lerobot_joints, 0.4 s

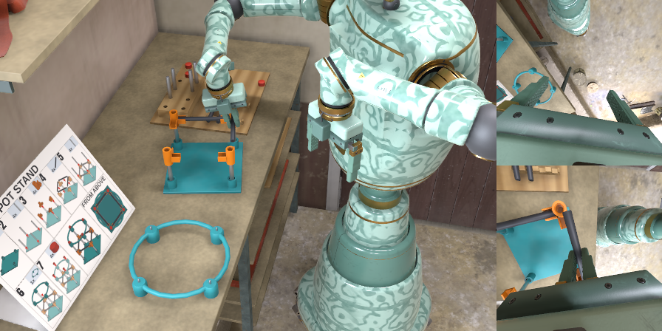R joints 80 48 -87 114 -130 116 141, 364 -212 166, -23 -5 -97, -90 40 19, 11. L joints 148 60 -120 131 155 -107 111, 313 253 379, 0 0 -100, -23 97 0, 110. Torso joints 415. Base. Camera 807 1109 1228, -26 -71 -66, -93 37 -4
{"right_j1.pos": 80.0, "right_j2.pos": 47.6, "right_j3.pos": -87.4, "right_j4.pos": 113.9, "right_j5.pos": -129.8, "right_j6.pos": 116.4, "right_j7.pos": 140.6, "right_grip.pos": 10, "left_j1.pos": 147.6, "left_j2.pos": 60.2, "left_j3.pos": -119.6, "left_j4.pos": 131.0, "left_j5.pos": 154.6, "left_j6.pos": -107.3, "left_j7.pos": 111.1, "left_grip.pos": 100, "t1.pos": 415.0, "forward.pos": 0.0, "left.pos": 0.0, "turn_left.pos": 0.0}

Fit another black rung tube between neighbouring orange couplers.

{"right_j1.pos": 77.3, "right_j2.pos": 46.9, "right_j3.pos": -87.4, "right_j4.pos": 110.9, "right_j5.pos": -130.5, "right_j6.pos": 113.0, "right_j7.pos": 139.8, "right_grip.pos": 0, "left_j1.pos": 147.6, "left_j2.pos": 60.2, "left_j3.pos": -119.6, "left_j4.pos": 131.0, "left_j5.pos": 154.7, "left_j6.pos": -107.3, "left_j7.pos": 111.1, "left_grip.pos": 100, "t1.pos": 415.0, "forward.pos": -0.1, "left.pos": 0.0, "turn_left.pos": 0.0}
